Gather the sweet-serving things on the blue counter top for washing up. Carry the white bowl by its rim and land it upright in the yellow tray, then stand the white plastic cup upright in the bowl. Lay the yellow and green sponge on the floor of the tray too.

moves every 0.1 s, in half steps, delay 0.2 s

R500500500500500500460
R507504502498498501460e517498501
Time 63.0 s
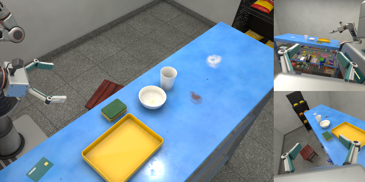C546 R441668419576550542543509410144e367691333 L356667541578507438437510423144e334741580

R517508508494496502460e541496498
R539518518487490504460e579488500
R560528528477486507460e605474503
R580538537469482509460e607454511
R594544544464478513468e603436518
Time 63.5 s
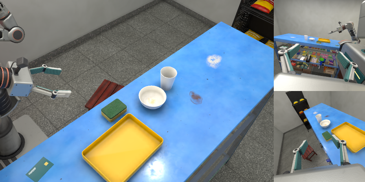C546 R445669421574552542546506411088e372690333 L356667541578507438437510423144e334741580

R601548546462476513500
R603550547460474512500
R606552548460474512500
R606552548460474512500e592418550
R608550548460474512500e594420560
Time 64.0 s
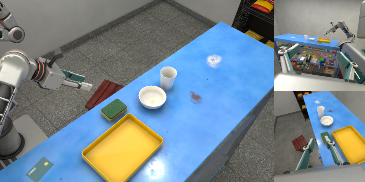C546 R463678429563568538559489420043e392679337 L356667541578507438437510423144e334741580

R608550548462474511500e595424568
R605550547462474511500e597432576
R605550547462474511500
R603548545461476509500
R603548547463476509500
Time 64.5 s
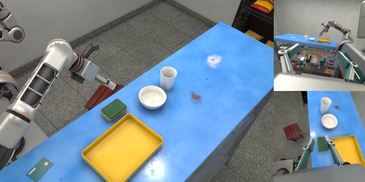C546 R483688439550582527574476437043e411663349 L356667541578507438438510422144e334741580

R599544546465476508500
R593542542467476509500
R580534537471480508500
R563526530479484506500
R542516523486488502500
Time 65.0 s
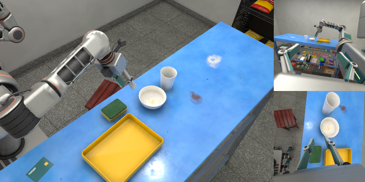C546 R503697447540591512584468457043e426650368 L356667541578507438438510422144e334741580

hold
R510502505
hold
hold
R501498502500500500500
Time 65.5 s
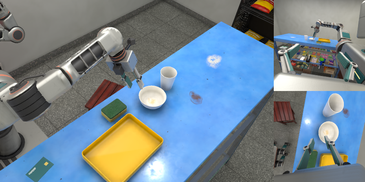C546 R509700450538592507588467465043e432645380 L356667541578507438437510423144e334741580

hold
R500500500
R502506501
R507518502
R514536504
R523556506
R527566507
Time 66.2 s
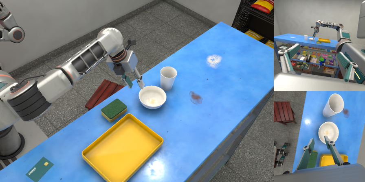C546 R510701451538592507588467465043e433645380 L356667541578507438437510423144e334741580

R526566505
R522554504
R513538502
R509524502
hold
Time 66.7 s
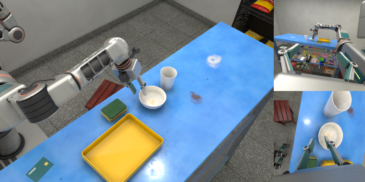C546 R515712452538592507588467465043e437649381 L356667541578507438437510423144e334741580

hold
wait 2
R500502500500498500460
R501504502500498500460
R502504501500500500460
R502502499500500500465
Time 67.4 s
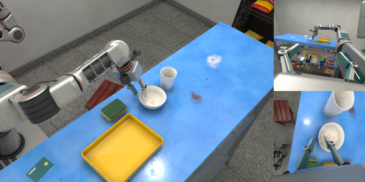C546 R515715452538592507588467465043e438651381 L356667541578507438437510423144e334741580

hold
R500498500
R500492500
R500480500
R500460500
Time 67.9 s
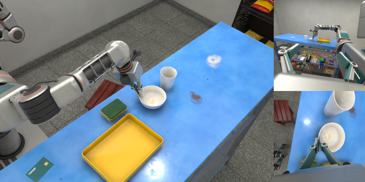C546 R516715452538592507588467465003e438651381 L356667541578507438437510423144e334741580

R497444497
R493432481
R488430466e474486481
R486444458
R489462462
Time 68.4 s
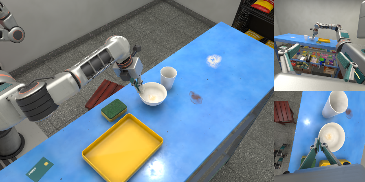C546 R515708451538592508588467465003e436648382 L356667541578507438437510423144e334741580

R493482475
hold
hold
R499498498
hold
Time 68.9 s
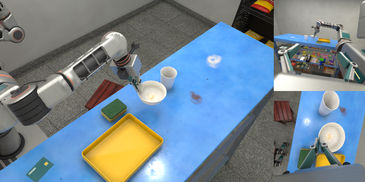C546 R513700445538592508588467465003e433647377 L356667541578507438437510423144e334741580

hold
R496498487499502498500
R492498471499506498500
R484496444500514500500
R475494420500522500500
R467492395498530501500
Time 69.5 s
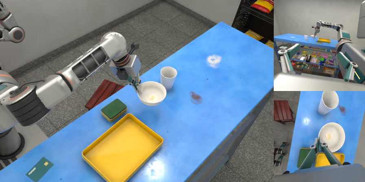C546 R513700443539592507587466465002e432647376 L356667541578507438437510423144e334741580

R462492378498534501500
R457494367498536501500
R459502366499538502500
R462516376499536502500
R466532391499534502500
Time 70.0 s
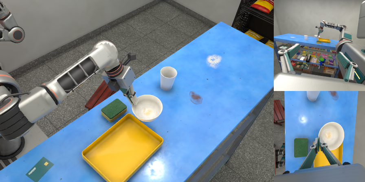C546 R507699424540592501579466450001e422649365 L356667541578507438437510423144e334741580

R476550424498526501500e466524462
R485564454498518501500
R494566479
R498560492
R499546498
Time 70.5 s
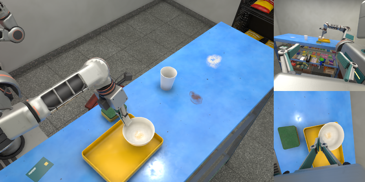C546 R502705405539592493568466435001e412653356 L356667541578507438437510423144e334741580

R500532500
R500520500
R500518500501500502520
R501518498
hold
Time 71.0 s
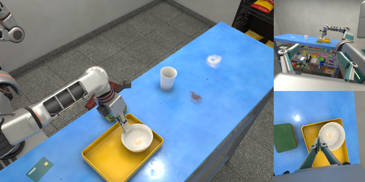C546 R501712404539592491566465434002e413656354 L355667541578507438437510423144e334741580

hold
hold
hold
hold
hold
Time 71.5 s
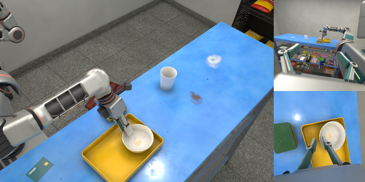C546 R501714404538592491567466434026e413656354 L355667541578507438437510423144e334741580

hold
hold
R500498500
hold
R498498501
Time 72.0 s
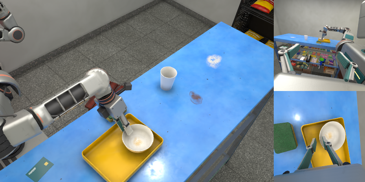C546 R501714404538592492567466434026e413656354 L356667541578507438437510423144e334741580

hold
hold
hold
R494484502
R487466506
R488438522502504499500
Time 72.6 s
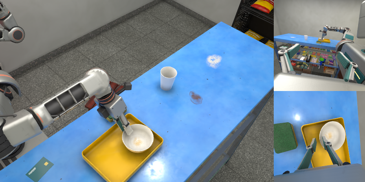C546 R501714404538592492567466434026e413656354 L356667541578507438437510423144e334741580

R493420542506508500540
R519420572513514500540
R545436599517520501540
R569456617521524500540
R582470626523526500540
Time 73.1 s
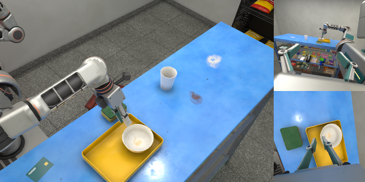C546 R500703409538592493564468431031e413651357 L356667541578507438437510423144e334741580

R587478627525526499540
R589480626525528499500
R591480628524528497500
R594482629524528497500
R594482629526526497500
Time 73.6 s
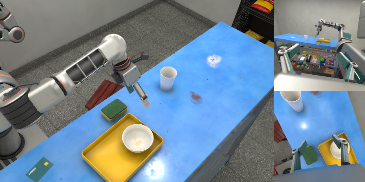C546 R514696432536593499552479417106e430646376 L356667541578507438438510423144e334741580

R591482628526526497500
R587482621524524497500e556510621
R580484612522522498500
R565486589518518497500
R548490565513514496500
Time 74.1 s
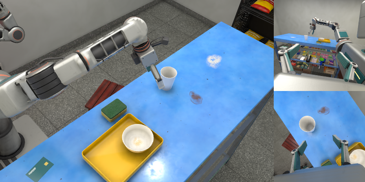C546 R532692457537593506535492407106e442644401 L356667541578507438438510422144e334741580

R530492537
hold
hold
hold
hold
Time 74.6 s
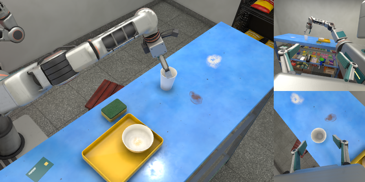C546 R541690469538592510526500404106e448646415 L356667541578507438437510423144e334741580

R500500500500500500500
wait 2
R507514502
R514530504
R523556506
R529574508
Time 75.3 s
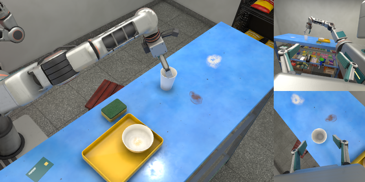C546 R541691470539592511526500404106e448646416 L356667541578507438437510423144e334741580

R532576509
R529568508
R521550507500500500500
R514534504
hold
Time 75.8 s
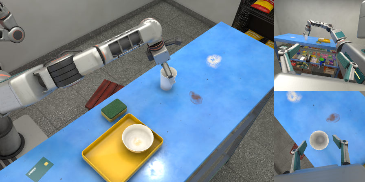C546 R546703471538592510526500404106e452652417 L356667541578507438437510423144e334741580

hold
hold
hold
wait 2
R502502499
hold
